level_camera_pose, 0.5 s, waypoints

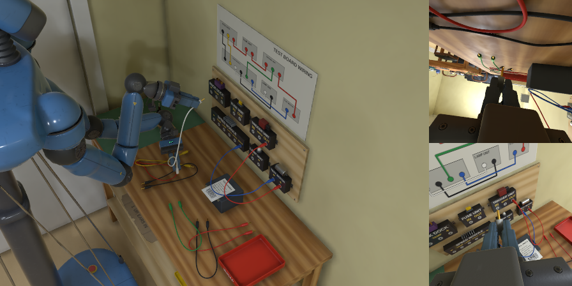R -66 981 1276, 89 44 12, 14 0 -99, 10. L -155 1352 1309, 26 54 -80, 95 0 30, 10. Base. Camera 1437, 0 68 73, 100 0 0
R483745569589544512514500401010 L461838577526554420595500530010 B500500500

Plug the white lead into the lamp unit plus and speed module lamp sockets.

R491775564572565522530500404000 L467822583513572432598500518000
